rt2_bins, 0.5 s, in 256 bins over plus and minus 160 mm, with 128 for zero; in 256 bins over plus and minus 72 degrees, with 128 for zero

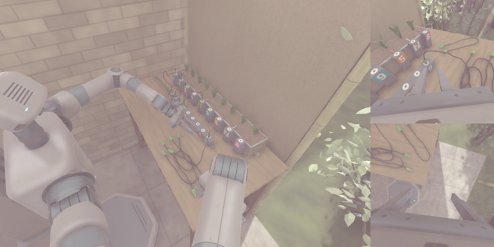R 406 -444 261, 0 0 -100, 0 -100 0, 128. L 661 -32 92, 44 -65 -62, -83 -56 -1, 31. Base. Camera 219 -554 885, 40 56 -73, 81 -59 -1

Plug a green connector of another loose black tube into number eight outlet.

0 128 128 128 128 128 128 0 37 136 125 198 165 134 194 128 128 128
